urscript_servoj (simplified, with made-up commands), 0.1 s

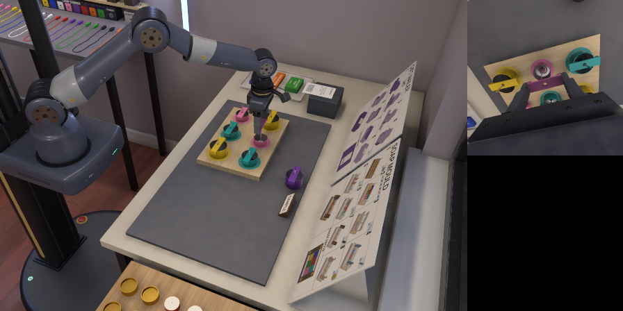R joints -34 63 45 0 71 32, 578 350 121, 1 0 -100, 4 -100 0, 65. Torso joints 510. Base. Camera 921 -698 971, -29 68 -67, 92 39 0
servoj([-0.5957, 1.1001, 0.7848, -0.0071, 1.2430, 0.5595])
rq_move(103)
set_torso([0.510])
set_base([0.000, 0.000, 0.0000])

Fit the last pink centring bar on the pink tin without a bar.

servoj([-0.6142, 1.1250, 0.7804, -0.0050, 1.2148, 0.6095])
rq_move(115)
